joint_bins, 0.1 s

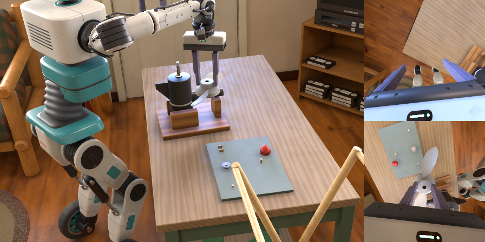R joints 49 125 -44 113 114 -90 -35, 230 -538 244, 0 -1 -100, -52 85 -1, 47. L joints 114 8 -91 80 113 -96 73, 441 -11 280, 0 0 -100, 0 -100 0, 128. Torso joints 328. Base. Camera -701 -1515 924, 54 66 -52, 74 -67 -8

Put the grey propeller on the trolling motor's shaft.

125 129 144 132 136 122 145 83 128 128 128 128 128 128 128 255 128 128 128 128
